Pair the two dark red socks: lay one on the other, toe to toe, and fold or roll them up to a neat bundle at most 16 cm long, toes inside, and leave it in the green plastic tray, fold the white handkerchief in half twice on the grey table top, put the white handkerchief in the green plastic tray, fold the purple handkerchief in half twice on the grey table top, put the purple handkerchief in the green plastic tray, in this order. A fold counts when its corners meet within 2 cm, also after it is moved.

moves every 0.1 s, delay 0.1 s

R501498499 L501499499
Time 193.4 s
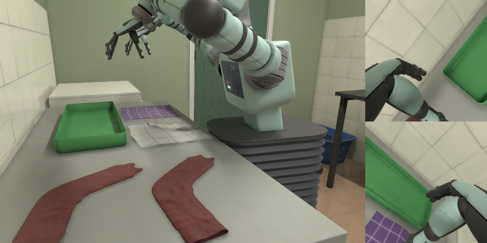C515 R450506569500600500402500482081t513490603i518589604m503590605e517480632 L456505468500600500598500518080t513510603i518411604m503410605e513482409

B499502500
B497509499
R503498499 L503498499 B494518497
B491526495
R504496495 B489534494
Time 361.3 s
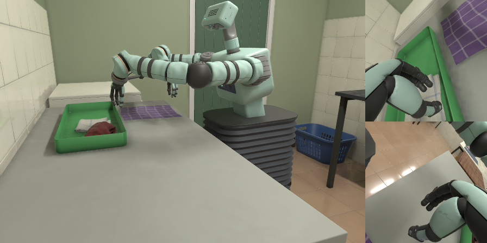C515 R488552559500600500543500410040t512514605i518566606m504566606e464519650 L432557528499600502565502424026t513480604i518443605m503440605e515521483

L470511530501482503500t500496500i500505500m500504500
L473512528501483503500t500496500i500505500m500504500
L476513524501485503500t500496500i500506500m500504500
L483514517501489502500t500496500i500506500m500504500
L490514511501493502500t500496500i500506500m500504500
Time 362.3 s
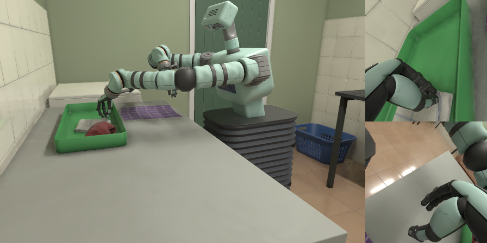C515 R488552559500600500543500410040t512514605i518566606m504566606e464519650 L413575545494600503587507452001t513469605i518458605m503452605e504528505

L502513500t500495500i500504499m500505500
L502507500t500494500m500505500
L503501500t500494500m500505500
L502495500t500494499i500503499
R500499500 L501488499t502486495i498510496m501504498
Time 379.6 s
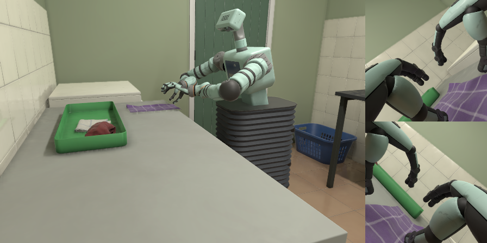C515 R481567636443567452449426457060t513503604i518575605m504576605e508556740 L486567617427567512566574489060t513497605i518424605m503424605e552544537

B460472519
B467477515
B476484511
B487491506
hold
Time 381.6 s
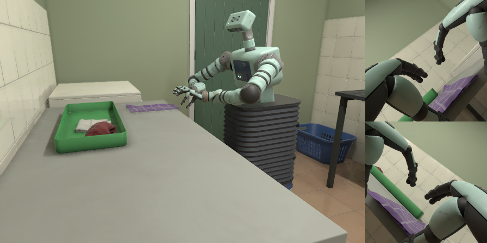C515 R495576645442559444457419460076t512496604i518583605m504584605e523563753 L501576627419558508558581494076t512505604i518416605m503416605e579551555

R496523499494500507500e511517496 L496523498501500509500e502518509
R491514497495500505500e505510494 L491515497500500506500
R486506496497500503500 L486506495500500504500
R484500495 L485500494
R485498495 L485498494
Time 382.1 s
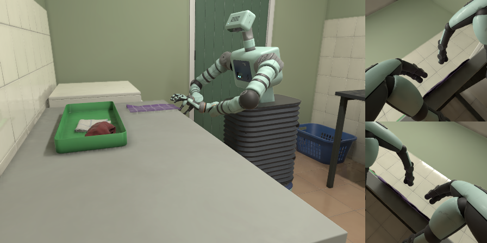C515 R489585643437548439466412467076t512495604i518584605m504584605e527570751 L495585625412547509547588495076t512505604i518416605m503416605e579558559

R486497495499500501500 L486497495
R489497496 L489497496500500501500
hold
hold
hold
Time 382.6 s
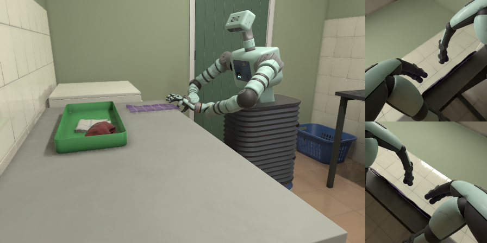C515 R483584641436547439466412468076t512495604i518584605m504584605e525569749 L490584623412547509546588495076t512505604i518416605m503416605e577557560

hold
R501497501t500504500i500497500m500497500 L501497500t500498500i500502500m500503500
R502496501t500510500i500492500m500491500 L501496501500500499500t500492500i500508500m500508500
R502495500501500500500t500514500i500488500m500487500 L501495501t500488500i500512500m500512500
R502495500t500506500i500489500m500488500 L502495500t500489500i500511500m500512500
R502495501500500499500t500506500i500495500m500495500 L502495500t500499500i500501500m500501500
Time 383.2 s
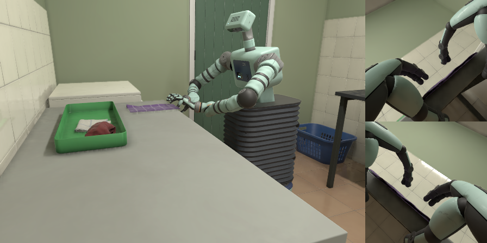C515 R484583641436547439466412467059t513504604i518576605m504576605e525569749 L490583623413548509547588495061t513498605i518424605m503424605e577557559

R502496501500500499500i500499500m500500501 L501496500t500493500i500505500m500503500
R502496501t500509500i500497500m500499500 L501496501500500499500t500497500i500503500m500503500
R502496500501500500500t500502500i500498500m500499500 L501495501t500495500i500504500m500503500
R501496500t501507500i500495500m500496500 L501496500t500500499i500501500
Rt500497500i501500500m500499500 Lt500497500i500503500m500501500
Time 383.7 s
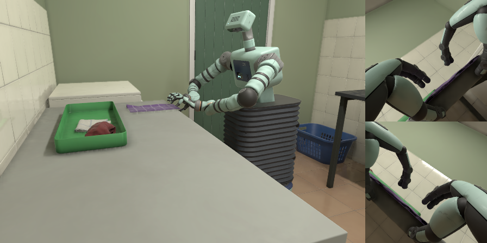C515 R484582642437548439465412466044t513512604i518569605m504570605e525568749 L490582623413549509548587495047t513490605i518431605m503431605e577556559

Rt500497500i500501500 Lt500501500i500500499
Rt500501500i500497500m500497500 Lt500498500i500502500m500503500
Rt500504500i500495500m500495500 Lt500495500i500505500m500505500
R502499501t500505500i500495500 L502499501t500495500m500505500
Rt500504500i500495500m500495500 Lt500496500i500505500m500505500
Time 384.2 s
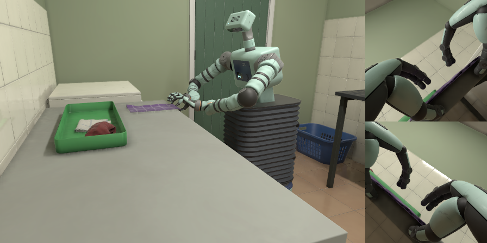C515 R484581642437549439465413466038t513514604i518564605m504565605e525568750 L490582623413548509548587495039t513487605i518435605m504434605e577556559

Rt500504500i500495500m500495500 L501498500t500496500i500505500m500505500
Rt500504500i500495500m500495500 Lt500496500i500505500m500505500
Rt500504500i500495500m500495500 Lt500496500i500505500m500505500
Rt500504500i500495500m500495500 Lt500496500i500505500m500505500
Rt500504500i500495500m500495500 Lt500495500i500505500m500505500
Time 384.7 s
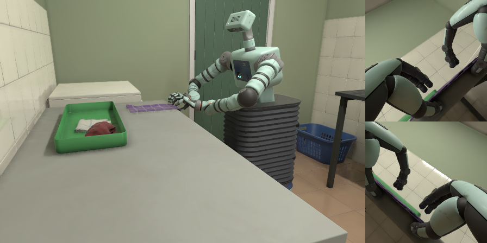C515 R485582642437549439465413466025t513520604i518557605m504558605e525568750 L490582623413548509548587495027t513482605i518443605m504442605e577556559

Rt500504500i500494500m500495500 Lt500495500i500505500m500505500
Rt500504500i500494500m500495500 Lt500494500i500505500m500505500
Rt500504500i500494500m500495500 Lt499493500i500505500m500505500
Rt500504500i500494500m500495500 Lt499492499i500505500m500505500
Rt500505500i500494500m500495500 Lt499491499i500506500m500505500
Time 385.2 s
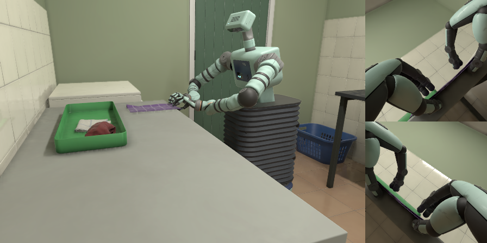C515 R485582642437549439465413466012t513524605i518549606m504550605e525568750 L491582623413549509548587495017t513479606i518450606m504450605e577556558

Rt499506500i500494500m500495500 Lt499490499i500506500m500505500
Rt499506500i500493499m500495500 Li500506500m500505500
Rt499508499i500493498m500495500 Lt499489499i500506499m500505500
Rt499509499m500495500 Lt499488498i500506498m500506499
Rt499510499m500494500 Lt499487498m500506499
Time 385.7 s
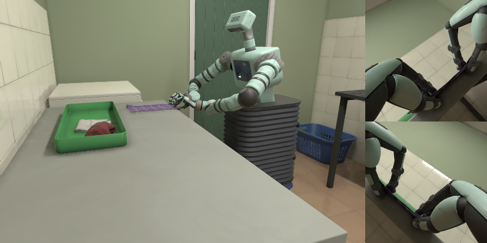C515 R485581642437549439465413466002t513527606i518541605m504543606e525568750 L491582624413549509549587495006t514476606i518458605m504457606e577556558

Rt499510499 Lt499486498
Rt499512498 Lm500503500
Rt500513497i499496498m500497498 Lt499485497
Rt500518495i498492497m500494497 Lt499485497i500501500m500503499
Rt501523491i497488494m500492495 Lt500480494i499505498m501505497
Rt501525490i498486494m501491495 Lt500474491i498510496m501508496
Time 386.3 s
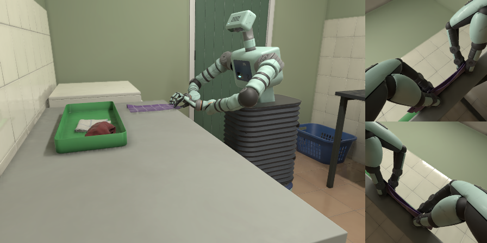C515 R485581642437549439465413466000t513529607i518541605m503541607e525568750 L491581624413549509548587495002t514473607i518459605m503459607e577556558

Ri497487494 Lt501472490i498511495
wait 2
L498500499
hold
R499500500 L499500499m500508495
Le497498501
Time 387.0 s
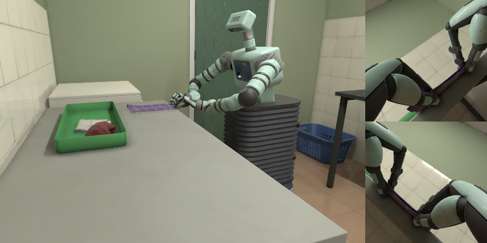C515 R485581642437549439465413466000t514529606i518540605m506540606e525568750 L491581624413549509548587495000t514472607i514459605m504459607e577556558

L499500500
R500500500 Lm503508496
L500501499
hold
L500500500
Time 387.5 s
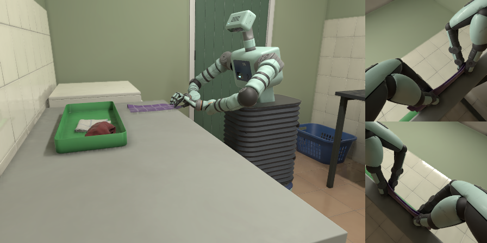C515 R485581642437548439465413466000t514529606i518540605m506540606e525568750 L491581624413548509548588495000t514471607i514459605m505459606e577555558

R500500500
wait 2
R500499500 L500500500
R499493500502500497500e492491500 L499493499500500496500
R497484499505500495500 L497485499499500493500
R495476498507500493500 L495477498498499490500
